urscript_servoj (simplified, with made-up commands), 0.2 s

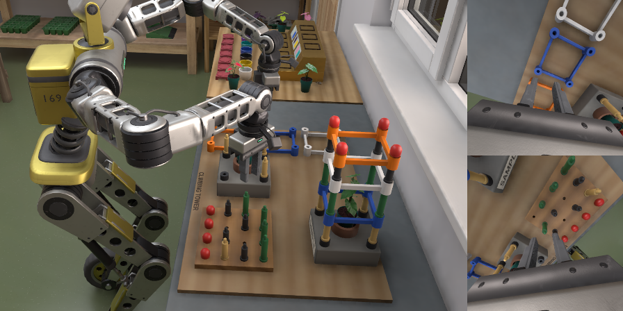R joints 114 65 -111 109 -80 87 -87, 412 -310 172, 0 1 -100, -78 -62 0, 30. L joints 110 15 -123 70 -61 72 -136, 539 101 141, 0 0 -100, 0 -100 0, 30. Torso joints 325. Base. Camera 221 -1229 854, 13 82 -56, 99 -14 3
right: servoj([1.9884, 1.1421, -1.9418, 1.8945, -1.4034, 1.5239, -1.5224])
right: rq_move(186)
left: servoj([1.9140, 0.2629, -2.1497, 1.2152, -1.0654, 1.2628, -2.3658])
left: rq_move(185)
set_torso([0.325])
set_base([0.000, 0.000, 0.0000])

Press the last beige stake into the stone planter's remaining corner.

right: servoj([1.9867, 1.2593, -1.9409, 1.9349, -1.4413, 1.5486, -1.7541])
